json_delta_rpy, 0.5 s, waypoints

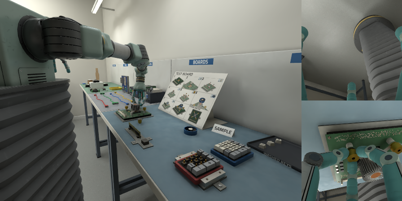R 564 -379 53, -28 7 -96, -96 0 28, 15, tips 0 -14 145, 15 8 147, -13 9 146. L 444 90 282, 0 0 -100, 0 -100 0, 142, tips 0 82 147, 71 -41 147, -71 -41 147. Base. Camera -410 -475 300, 97 1 -22, 1 -100 -1

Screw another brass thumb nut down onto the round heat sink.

{"right": {"position": {"x": -1.3, "y": -0.8, "z": -1.0}, "rotation": {"roll": -19.3, "pitch": -7.6, "yaw": -72.9}, "grip": 0.00, "thumb": {"thumb_x": 1.0, "thumb_y": 7.1, "thumb_z": -3.0}, "index": {"index_x": -13.2, "index_y": -4.0, "index_z": -6.1}, "middle": {"middle_x": 9.9, "middle_y": -6.0, "middle_z": -5.5}}, "left": {"position": {"x": -0.4, "y": 0.1, "z": 0.3}}, "base": {"forward": -0.4, "left": -0.3, "turn_left": 0.0}}
